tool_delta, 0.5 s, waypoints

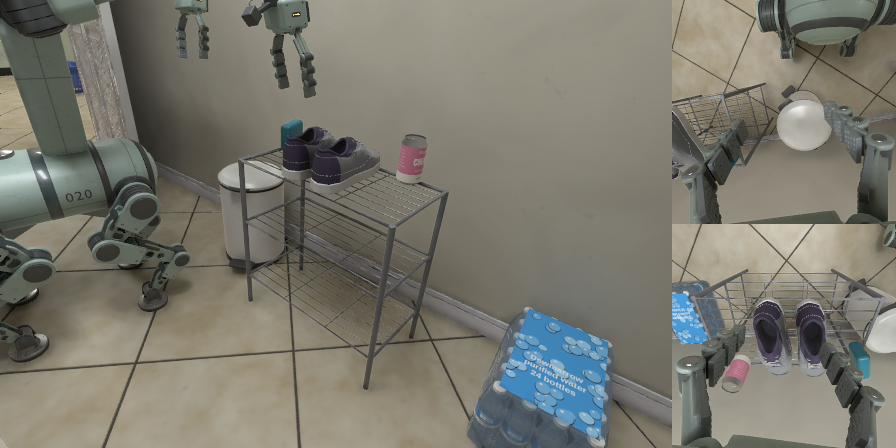R -76 142 810, 16 98 10, -60 1 80, 92. L -406 132 1151, -2 99 -17, -78 9 62, 94. Camera 916, 3 50 86, 100 -6 0

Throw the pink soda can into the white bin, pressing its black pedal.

R398454565504468509500 L469442506518522468500
